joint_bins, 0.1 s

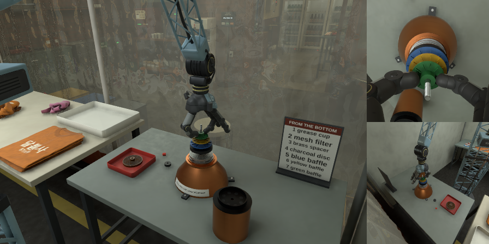R joints 71 62 27 96 -46 33 29, 488 -537 221, 1 0 -100, 70 -72 0, 25, tips 0 -25 157, 30 112 168, 0 23 160, -30 109 170. Torso joints 789. Camera -402 -689 693, 88 22 -42, 22 -97 -3

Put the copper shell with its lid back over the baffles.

129 125 130 129 130 130 126 42 128 128 128 128 129 127 128 128 128 128 130 125 128
